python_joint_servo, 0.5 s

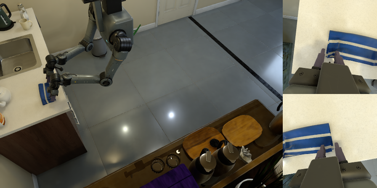R joints 23 -1 -28 86 24 -84 8, 605 -89 951, 42 -1 -91, -6 -100 -2, 33. L joints 22 -2 -18 85 9 -83 6, 621 117 950, 42 -3 -91, -5 -100 1, 33. Torso joints 523. Base. Camera 448 1253 2276, -29 -52 -81, -88 47 2
right.servo_j([0.399, -0.018, -0.493, 1.496, 0.425, -1.470, 0.131])
right.gripper.move(0.033)
left.servo_j([0.383, -0.038, -0.313, 1.490, 0.157, -1.441, 0.110])
left.gripper.move(0.033)
torso.move(0.523)
base.move(0.000, 0.000, 0.000)

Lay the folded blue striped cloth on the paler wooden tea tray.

right.servo_j([0.362, -0.063, -0.416, 1.452, 0.379, -1.387, 0.099])
left.servo_j([0.364, -0.062, -0.280, 1.441, 0.148, -1.374, 0.107])
